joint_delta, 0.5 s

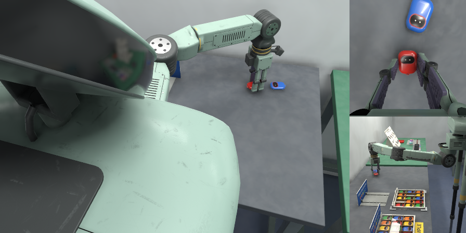R joints -17 101 98 70 77 86 7, 827 -188 33, 0 0 -100, -85 -52 0, 39. Torso joints 617. Base. Camera 28 -192 736, 60 27 -75, 31 -95 -9

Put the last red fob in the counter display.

R494509493507494509508494 B500500500
